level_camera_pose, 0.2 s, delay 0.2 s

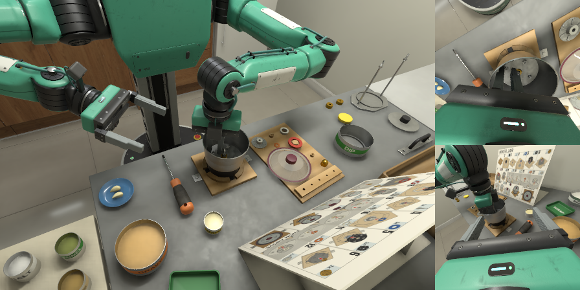R -126 368 381, 94 26 -23, -23 0 -97, 110. L 20 477 424, 0 100 0, 99 0 -13, 15. Base. Camera 550, 4 74 67, 100 -6 0
R469592345594526477477500403110 L505619356500600500599500487015 B500500500

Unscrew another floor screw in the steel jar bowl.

L505619356500600500550500413015
